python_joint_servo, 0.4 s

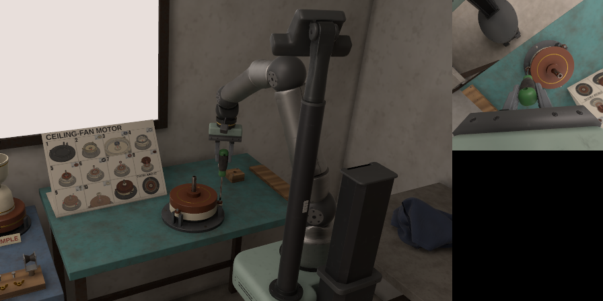R joints -50 15 -47 113 13 57 -156, 465 67 1043, 1 0 -100, 46 89 1, 33. Torso joints 520. Camera -845 797 1748, 79 -45 -41, -47 -88 6
arm.servo_j([-0.872, 0.264, -0.826, 1.973, 0.234, 0.993, -2.725])
arm.gripper.move(0.033)
torso.move(0.520)

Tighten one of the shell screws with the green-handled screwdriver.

arm.servo_j([-0.998, 0.337, -0.992, 1.962, 0.331, 1.021, -1.948])
arm.gripper.move(0.000)
